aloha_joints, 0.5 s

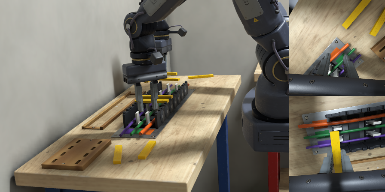R joints -13 31 -12 96 -13 55 14, 486 -199 89, 0 5 -100, 7 100 5, 17. L joints 14 21 18 111 -33 54 -31, 413 235 87, 0 0 -100, 81 59 0, 29. Torso joints 505. Base. Camera 42 1360 421, 31 -92 -25, -95 -30 -8
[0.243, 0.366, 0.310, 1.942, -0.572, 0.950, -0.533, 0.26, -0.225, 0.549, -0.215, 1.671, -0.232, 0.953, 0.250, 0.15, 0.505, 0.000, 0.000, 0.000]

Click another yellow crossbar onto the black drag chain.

[0.577, 0.293, 0.322, 1.948, -0.558, 0.895, -1.439, 0.26, -0.465, 0.630, -0.141, 1.720, -0.202, 0.887, 0.495, 0.00, 0.505, 0.000, 0.000, 0.000]
